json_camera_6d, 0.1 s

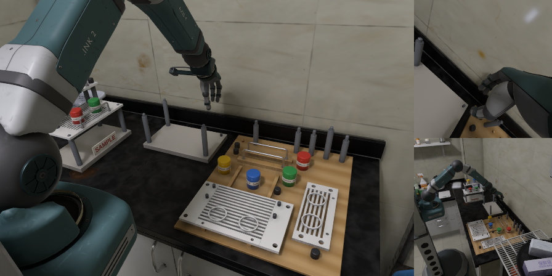R 17 -123 993, 7 82 57, 39 -55 74, 42, tips 15 18 124, 24 76 126, 6 75 125. Base. Camera 601, -6 -84 -53
{"arm": {"position": [0.017, -0.123, 0.993], "rotation": [-0.919, -0.165, 0.357, 0.387, -0.547, 0.742], "gripper": 0.042, "thumb": [0.015, 0.018, 0.124], "index": [0.024, 0.076, 0.126], "middle": [0.006, 0.075, 0.125]}, "base": [0.000, 0.000, 0.000]}

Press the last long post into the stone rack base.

{"arm": {"position": [0.071, -0.108, 0.971], "rotation": [-0.882, -0.204, 0.426, 0.466, -0.523, 0.714], "gripper": 0.043, "thumb": [0.015, 0.017, 0.125], "index": [0.024, 0.076, 0.126], "middle": [0.006, 0.075, 0.125]}, "base": [0.000, 0.000, 0.000]}
